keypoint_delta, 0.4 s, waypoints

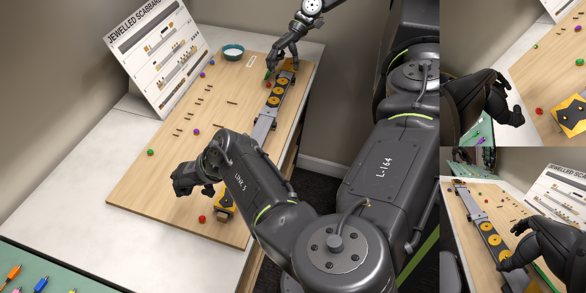R 189 639 975, 5 90 -43, -98 -4 -19, 65, tips 13 -1 105, 20 77 105, 5 77 105, -8 34 55, -18 33 49. L -74 616 466, 0 100 0, 93 0 -37, 22, tips 14 -15 90, 13 -64 91, 5 -36 62, -8 -34 55, -17 -33 50. Base. Camera 744, -2 71 70, 100 3 0

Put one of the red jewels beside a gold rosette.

R474495485477513561560517535t500519500i500485500m500484500r500500500l500500500 L500500500t500500500i500500501m500500500l500500499 B500500500
